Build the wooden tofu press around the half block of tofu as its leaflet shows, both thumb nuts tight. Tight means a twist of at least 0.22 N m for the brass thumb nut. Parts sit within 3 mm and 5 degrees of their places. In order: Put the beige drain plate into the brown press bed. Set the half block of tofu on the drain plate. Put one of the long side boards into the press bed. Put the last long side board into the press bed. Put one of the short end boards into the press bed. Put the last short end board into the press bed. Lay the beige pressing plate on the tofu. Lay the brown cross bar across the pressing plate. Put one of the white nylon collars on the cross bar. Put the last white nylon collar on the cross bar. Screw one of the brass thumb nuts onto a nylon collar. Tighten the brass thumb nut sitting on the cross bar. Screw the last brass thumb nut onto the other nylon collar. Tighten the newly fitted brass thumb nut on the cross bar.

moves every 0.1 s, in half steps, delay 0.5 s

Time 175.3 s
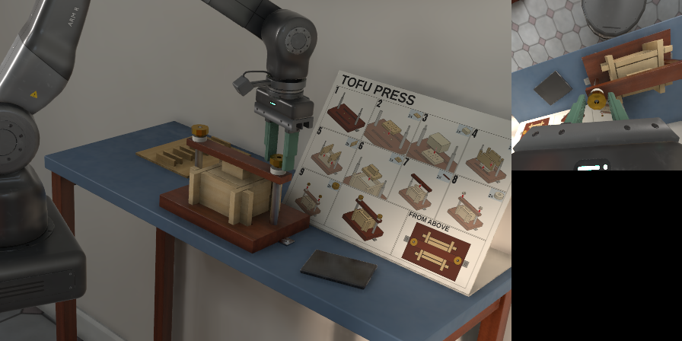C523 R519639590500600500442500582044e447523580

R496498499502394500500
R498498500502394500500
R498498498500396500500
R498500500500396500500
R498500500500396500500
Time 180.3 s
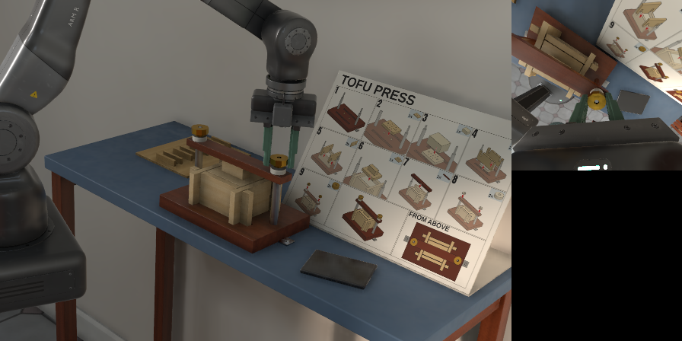C523 R519639590500600500598500481032e447523580

R498498500500604500500
R498498500500604500500
R498498500500606500500
R498498500500606500500
R498498500500604500500
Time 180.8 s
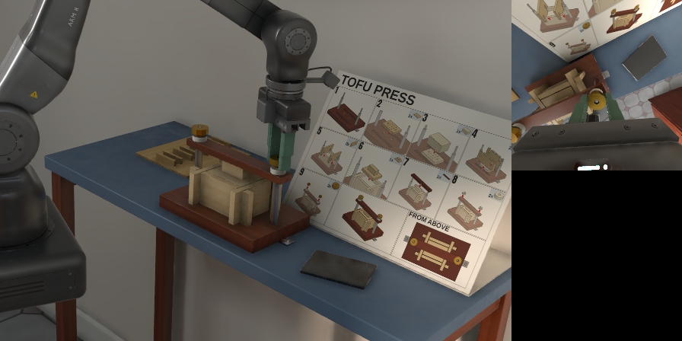C523 R519639590500600500536500407032e447523580

R498498500500604500500
R498498500500606500500
R498498500500606500500
R498498500500604500500
R498498500500604500500
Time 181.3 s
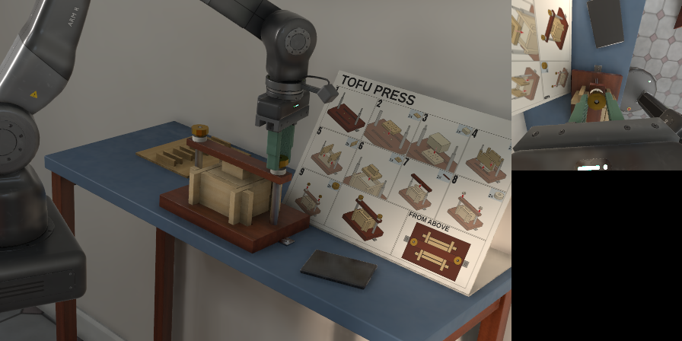C523 R519639590500600500440500420032e447523580

R498498500500606500500
R498498500500606500500
R498498500500598500500
R498498500500560500500
R498498500500520500500
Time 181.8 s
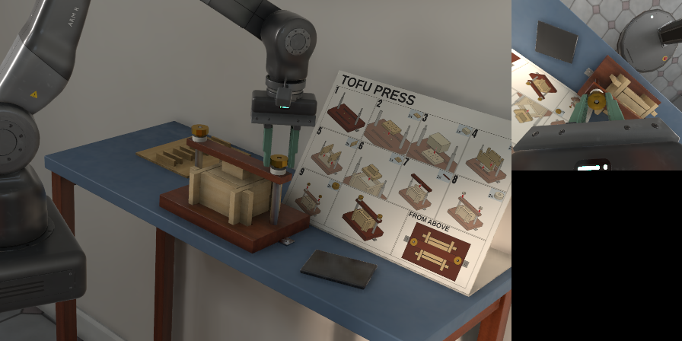C523 R519639590500600500400500508032e447523580

hold
hold
R498498500500500500512
hold
hold
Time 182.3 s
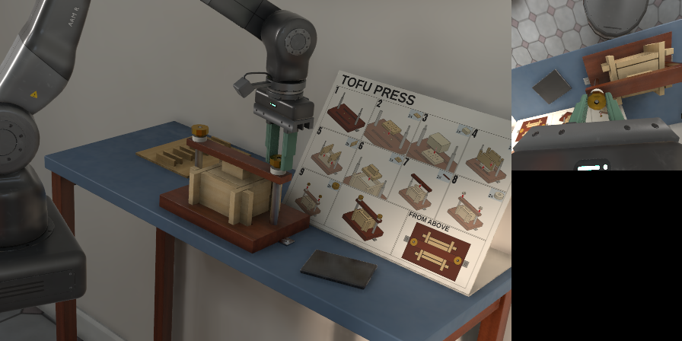C523 R519639590500600500441500581032e447523580

hold
hold
hold
R498498500500476500500
R498498500500434500500
R496498499500404500500
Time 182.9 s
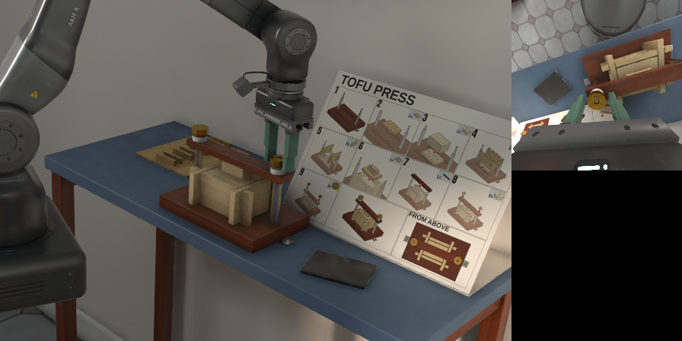C523 R519639590500600500443500582044e447523580

R496500499500396500500
R498500500500396500500
R498498500500394500500
R498498500500394500500
R498498500500396500500
R498498500500396500500
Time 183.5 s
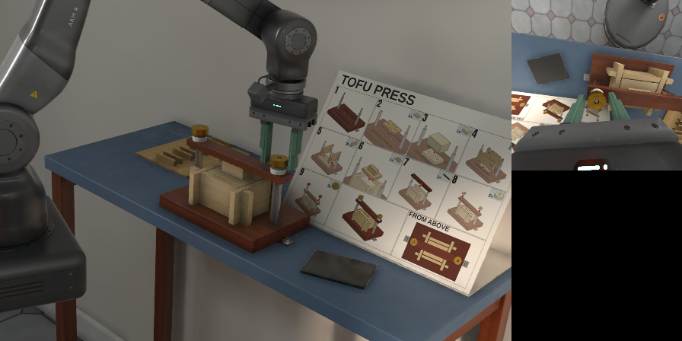C523 R519639590500600500409500541044e447523580

R498498498500394500500
R498498498500394500500
R498500500500396500500
R498500500500396500500
R498498500500396500500
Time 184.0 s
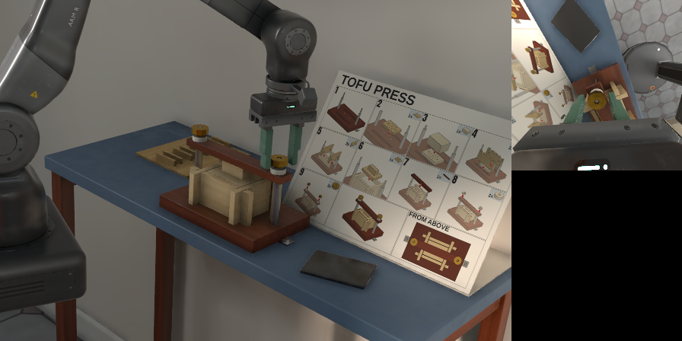C523 R519639590500600500417500445044e447523580

R498498500500396500500
R498498500500394500500
R498498500500394500500
R496498499500396500500
R496500499500396500500
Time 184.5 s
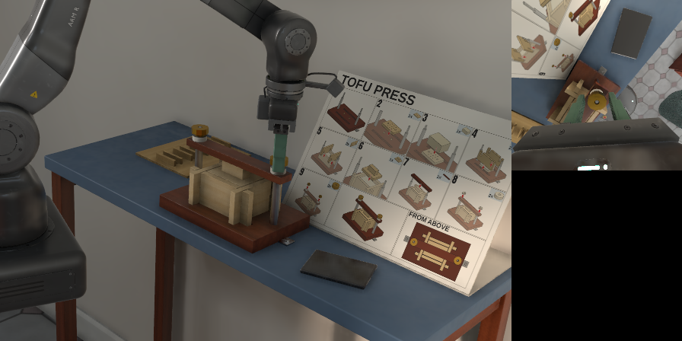C523 R519639590500600500503500400044e447523580

R498500500500394500500
R498498500500394500500
R498498500500396500500
R498498500500396500500
R498498498500396498500
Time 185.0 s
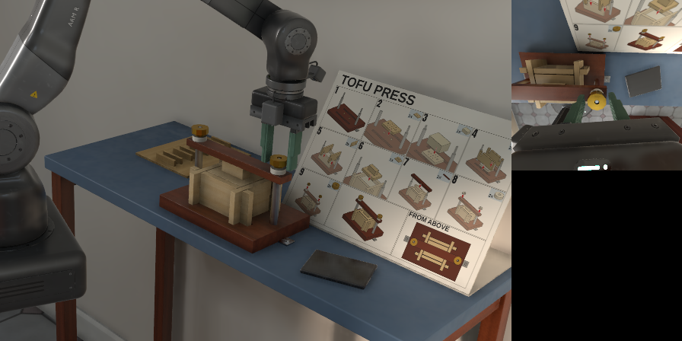C523 R519639590500600500586500449044e447523580

R498500498500396498500
R498500500500394500500
R498498500500394500500
R498498500500396500500
R496498499500420500500
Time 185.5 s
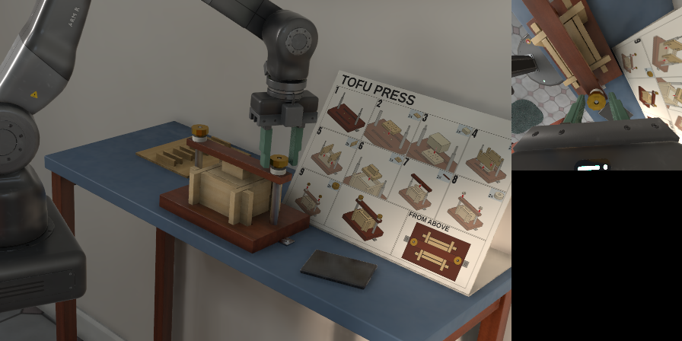C523 R519639590499600500589500546044e448523580

R498498500500462500500
hold
hold
R498500500500500500460
R498500500500500500460
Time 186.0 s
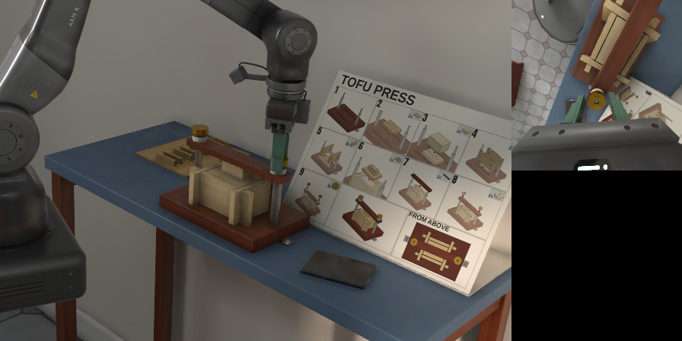C523 R519639590500600500511500599044e447523580

R498498500500500498460
R496498499500500498464
hold
hold
R496498499500524500500
R496498499500568500500
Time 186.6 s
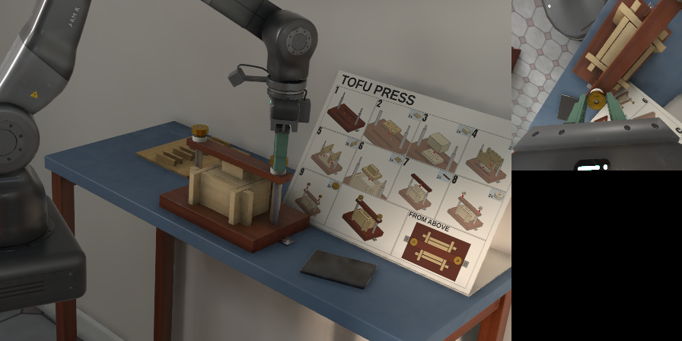C523 R519639590500600500502500600032e448523580

R496498499500596500500
R496498499500606500500
R498498502500606500500
R498498502500606500500
R498498502500606500500
R498498502500606500500
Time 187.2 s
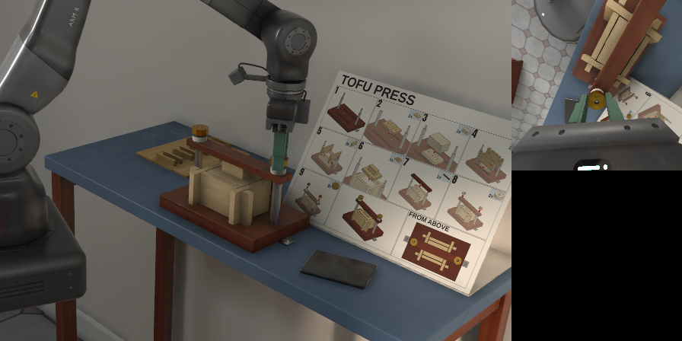C523 R519639590500600500525500597032e447523580

R498498502500608500500
R498498502500608500500
R498498502500606500500
R498498502500606500500
R498498502500606500500
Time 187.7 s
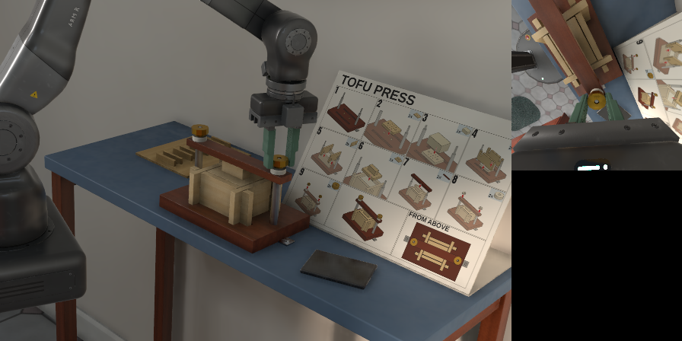C523 R519640590500600500595500531032e447523580

R500498502500606500500
R500498502500606500500
R500498500500608500500
R500498500500608500500
R500498500500606500500
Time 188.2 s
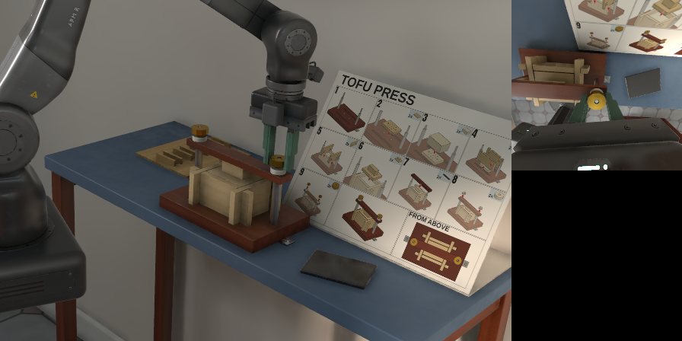C523 R519640590500600500577500436032e447523580

R500498500500606500500
R500498500500606500500
R500498500500606500500
R498498500500606500500
R498498500500604500500
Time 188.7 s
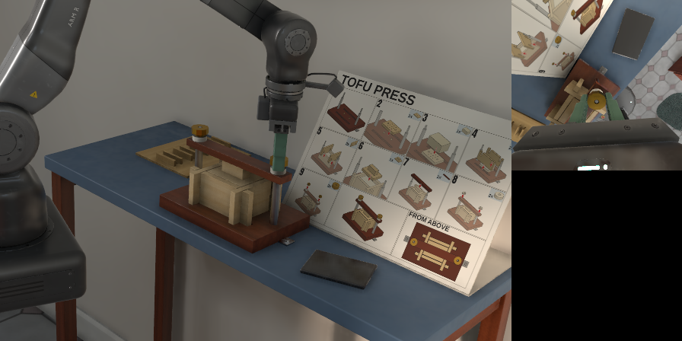C523 R519640590500600500486500401032e447523580

R498498500500604500500
R498498500500606500500
R498498500500606500500
R498498500500604500500
R498498500500604500500
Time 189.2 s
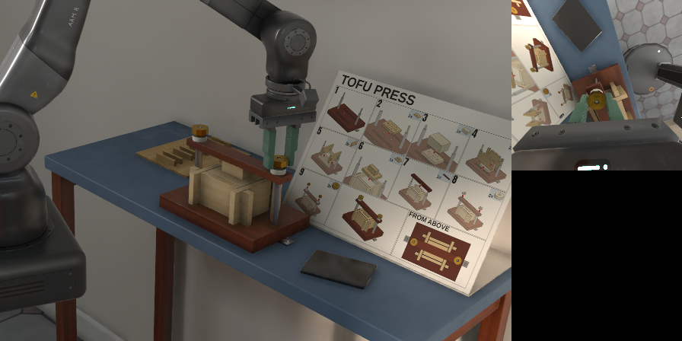C523 R519640590500600500409500459032e447523580

R498498500500582500500
R498498500500538500500
hold
hold
R496498499500500500512
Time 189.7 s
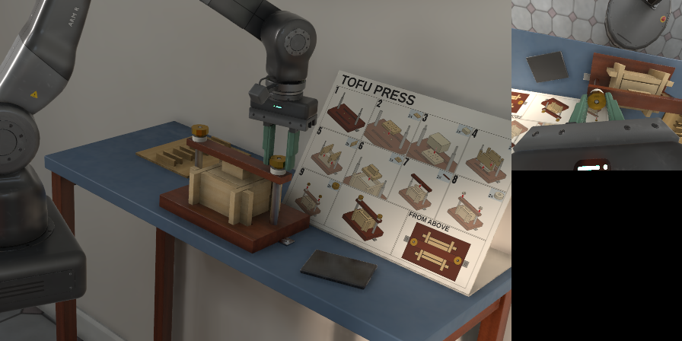C523 R519640590500600500417500555032e447523580

hold
hold
hold
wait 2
R500498500500494500500
R500498500500458500500
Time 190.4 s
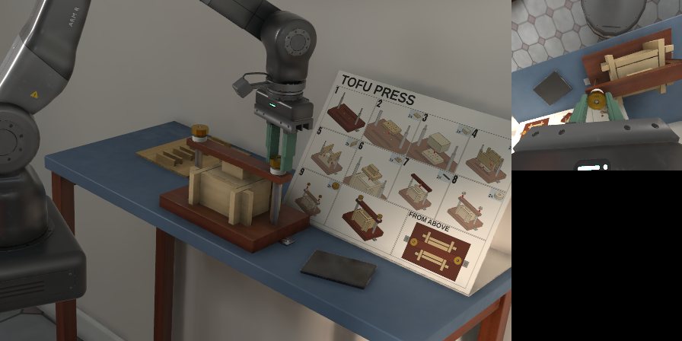C523 R519640590500600500443500582032e447523580

R498500500500418500500
R496500499500402500500
R498498500500400500500
R498498498500400500500
R498498498500400500500
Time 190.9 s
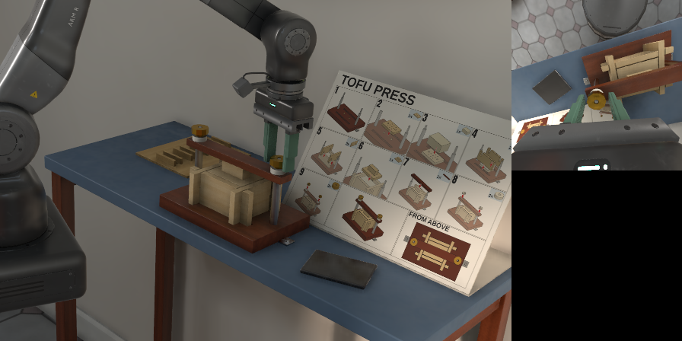C523 R519640590500600500437500578044e447523580

R498498500500400500500
R498498500500400500500
R498500500500400500500
R498500500500400500500
R498498500500400500500
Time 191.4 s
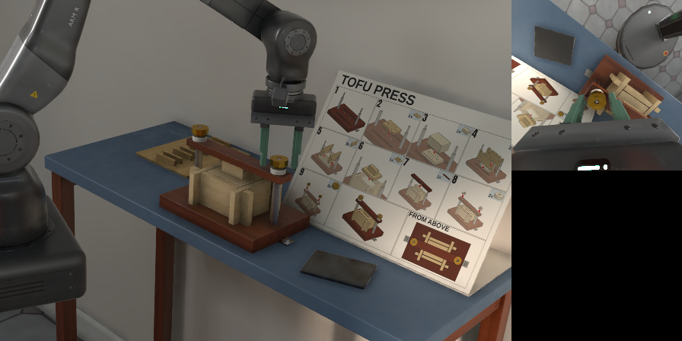C523 R519640590500600500400500496044e447523580

R496498499500400500500
R496498499500400500500
R498498500500398500500
R498498500500398500500
R498500500500400500500
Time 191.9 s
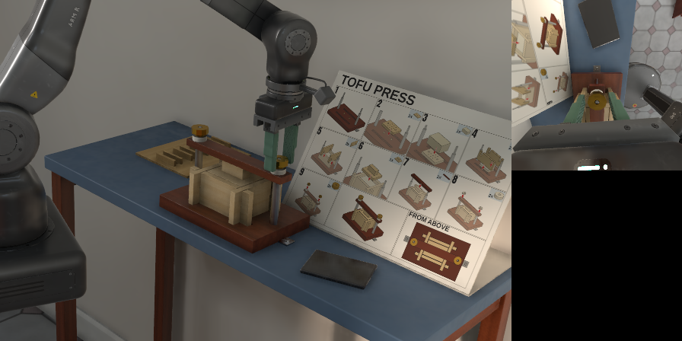C523 R519640590500600500446500416044e448523580

R498500500500400500500
R498498500500400500500
R498498498500400500500
R498498498500400500500
R498498500500400500500
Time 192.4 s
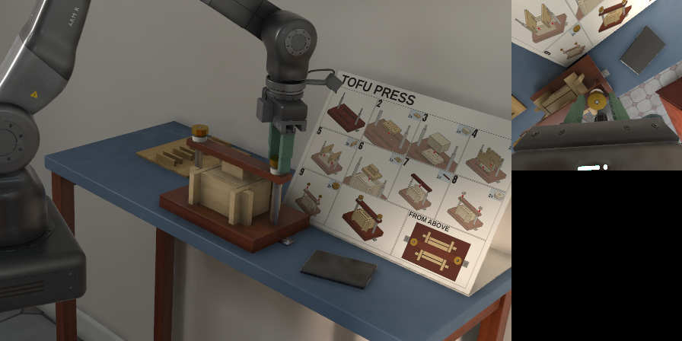C523 R519640590500600500539500408044e447523580

R498498500500400500500
R498500500500400498500
R498500500500400498500
R496498499500400500500
R498498500500406500500
